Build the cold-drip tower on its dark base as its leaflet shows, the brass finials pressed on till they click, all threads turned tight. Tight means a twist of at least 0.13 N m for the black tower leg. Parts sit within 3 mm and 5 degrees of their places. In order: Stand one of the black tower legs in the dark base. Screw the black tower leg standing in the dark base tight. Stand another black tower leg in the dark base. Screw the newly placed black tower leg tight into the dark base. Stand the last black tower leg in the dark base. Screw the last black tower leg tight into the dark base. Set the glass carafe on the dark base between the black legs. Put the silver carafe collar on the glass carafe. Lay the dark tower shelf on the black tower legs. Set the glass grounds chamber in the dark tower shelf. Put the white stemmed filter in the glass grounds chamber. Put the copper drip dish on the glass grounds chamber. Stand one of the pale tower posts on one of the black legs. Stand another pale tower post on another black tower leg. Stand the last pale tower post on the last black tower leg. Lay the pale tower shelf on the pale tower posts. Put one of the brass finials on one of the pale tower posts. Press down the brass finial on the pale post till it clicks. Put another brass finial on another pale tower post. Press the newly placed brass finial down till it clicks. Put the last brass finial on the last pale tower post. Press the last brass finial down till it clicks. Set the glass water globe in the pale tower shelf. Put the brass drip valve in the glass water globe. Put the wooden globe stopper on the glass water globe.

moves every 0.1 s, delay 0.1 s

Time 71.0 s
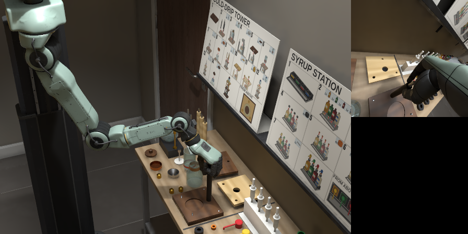C532 R532833676500600500590500456013t520533648i521576650m508554584r486551575e419795689

Rt484508500i515493500
Rt489509500i510492500
Rt499511500i502490499
Rt509513499i495487497
Rt513515498i492484495
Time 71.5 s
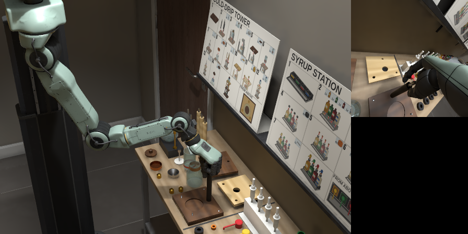C532 R532833676500600500590500456000t505543649i536566650m508554584r486551575e419795689

Rt514510499i494490496
hold
Rt513509498i494491496
Rt514511497i494490495
Rt514512495i494489494
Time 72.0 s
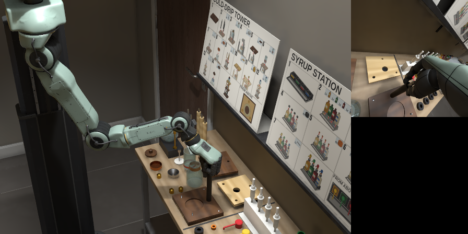C532 R532833676500600500590500456000t509541649i531567650m508554584r486551575e419795689

Rt514514495i495488494
Rt513516494i495487494
hold
Rt510518494i499485495
Rt503500499i499501500
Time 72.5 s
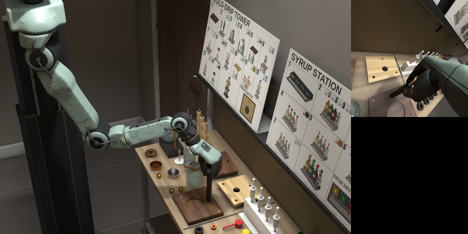C532 R532834675500600500590500456007t519537649i522572650m508554584r486551575e419795689

Rt502496499i499504500
Rt500496500i499505500
Rt495498500i503503500
Rt488501500i510499500
Rt484506500i514494500
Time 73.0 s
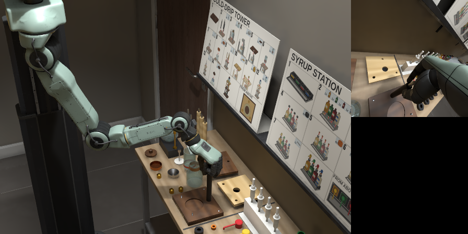C532 R532833676500600500590500456013t518533649i523577650m508554584r486551575e419795689

Rt486508500i513492500
Rt495510500i506491499
Rt505513499i497488497
Rt512515498i492485495
Rt515510499i493489497
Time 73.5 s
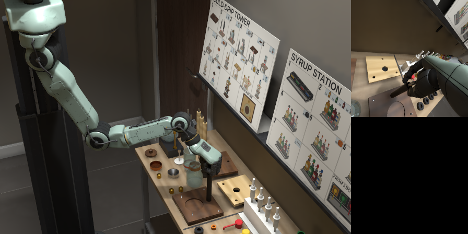C532 R532833676500600500590500456000t505543649i535565649m508554584r486551575e419795689

Ri495491497
Rt514509498
Rt513511497i495490495
Rt513512496i494489494
Rt514514495i494489494
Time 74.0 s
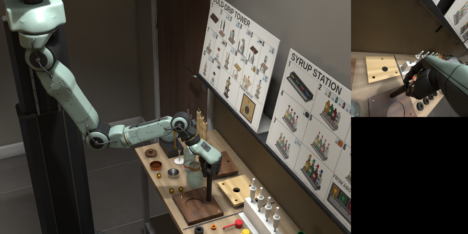C532 R532833675500600500590500456002t511540649i531568650m508554584r486551575e419795689

Ri495487494
Rt513517494i496486494
Ri497485495
Rt506517494i500485495
Rt503510496i501491497
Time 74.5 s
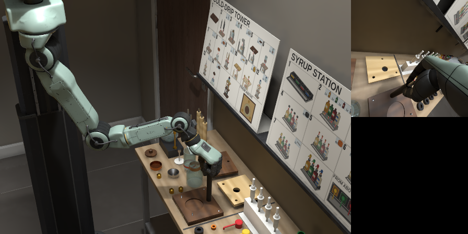C532 R532834675500600500590500456007t520537649i521572650m508554584r486551575e419795689

Rt501500499i500501499
Rt501496500i499505500
hold
Rt500497500
Rt499499500i501501500
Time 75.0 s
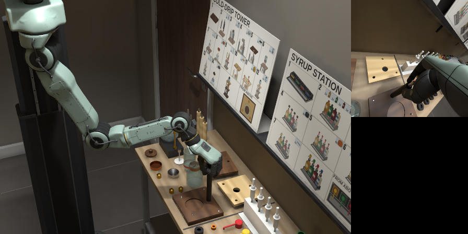C532 R532833676500600500590500456012t521534649i521576650m508554584r486551575e419795689

Rt498499500i501501500
Rt500501500i500501500
Rt500501500m500499504r500498503
Rt500501500i499501500m500498505r500498504
R500500500i499500500m500499505r500498504
Rt499504500i500496500
Rt499505500
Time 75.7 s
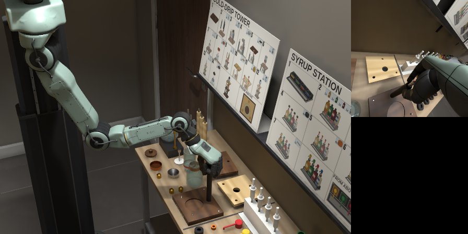C532 R532833676500600500590500456013t520533649i521578650m508552588r487549579e419795689

Ri500495500
Rt500499500i501495500
Rt500504499i500497499
Rt501510497i502492497m500500498r500500498
Rt501514496i502489496m500500496r500500496
Rt501512497i502491497
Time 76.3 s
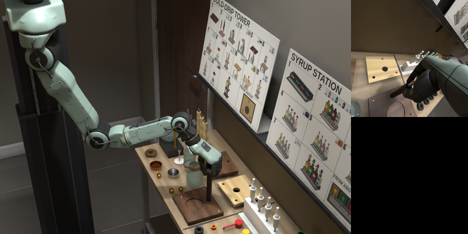C532 R532833676500600500590500456007t520537648i521573650m508553588r487548578e419795689

Rm500500496r500500496
Rt500507498i500494498m500500496r500500497
Rt500506499i500495499m500500496r500500497
Rm500500496r500501497
Rm500500496r500501497
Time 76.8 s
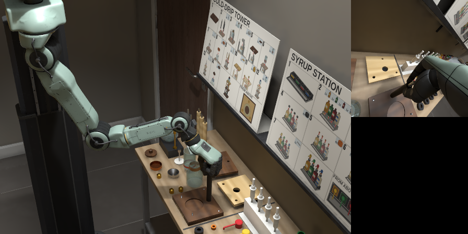C532 R532833676500600500590500456007t519537648i521574650m508553582r487549573e419795689

Rt501507498r500501497
Rm500501497r500501498
hold
Ri501494498r500501499
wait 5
Rt502512497i502488497m500500501r500500501
Rt500499500i500502500m500500502r500499502
Rt499495500i501505500m500500503r500499503
Rt494496500i505504500m500500504r500499503
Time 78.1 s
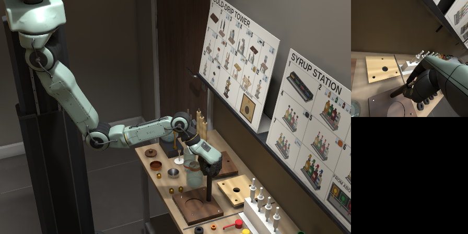C532 R532833676500600500590500456008t520537648i521573650m508554578r487551570e419795689

Rt489500500i511500500r500500503
Rt485506500i514494500m500500503
Rt487508500i511492500r500500502
Rt496510500i504491499m500500502
Rt506513499i496488497r500500502
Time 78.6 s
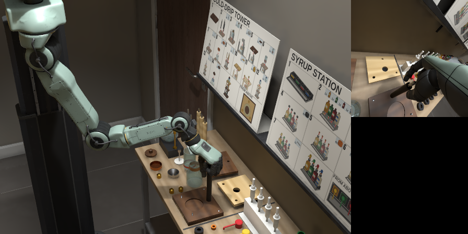C532 R532833676500600500590500456006t504538649i536572650m508554583r487550574e419795689

Rt513515498i493485495
Rt515510499i494490497m500500501
hold
Rt514509498i495491496
Rt514510497i495490495m500500501
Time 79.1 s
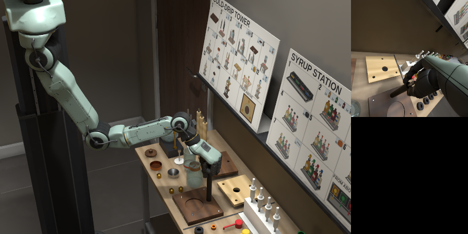C532 R532833675500600500590500456000t507543649i533566650m508554584r487550575e419795689

Rt514512496i494490495r500500501
Rt514513496i494490495
Rt514514495i494489495
Rt513516495i495488495
hold
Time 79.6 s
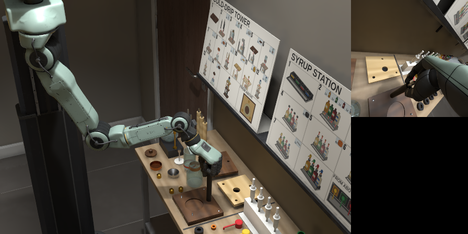C532 R532833675500600500590500456004t512538649i528570650m508554585r486550576e419795689

Rt504500499i497502500
Rt501497499i499505500
Rt501496499i500506500
Rt497497500i503504500
Rt492500500i509500500
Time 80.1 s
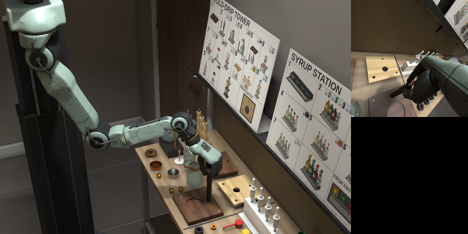C532 R532833676500600500590500456011t519534648i521576650m508554585r486550576e419795689

Rt486505500i513495500
Rt486508500i513492500
Rt492509500i507492500
Rt502511499i499490498
Rt510514499i493486496
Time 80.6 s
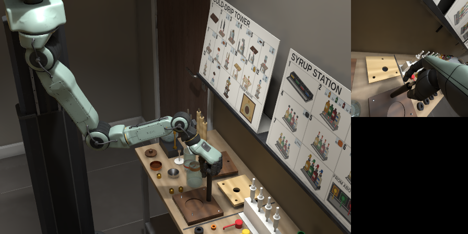C532 R532833676500600500590500456004t503540649i537571650m508554585r486550576e419795689

Rt513515498i493485495
Rt514509499i495491497
hold
Rt514509498i495491496
Rt513511496i495491495
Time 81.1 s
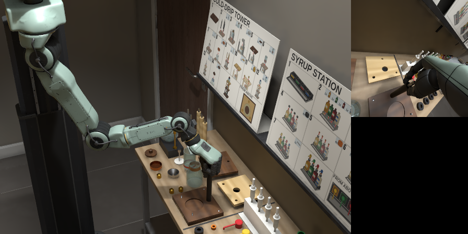C532 R532833675500600500590500456000t508543649i533566650m508554585r486550576e419795689

Rt513512496i494490495
Rt514513495i494489494
Ri495488495
Rt513516495i497487495
hold
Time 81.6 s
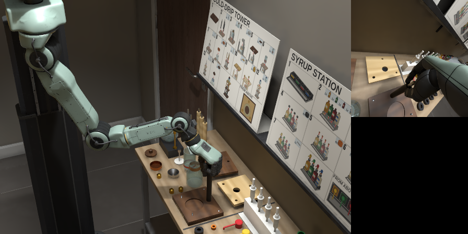C532 R532834675500600500590500456006t514538649i525571649m508554585r486550576e419795689

Rt503498499i498504500
Rt501496499i499506500
Rt499496499i501506500
Rt494498500i506502500
Rt487503500i511497500
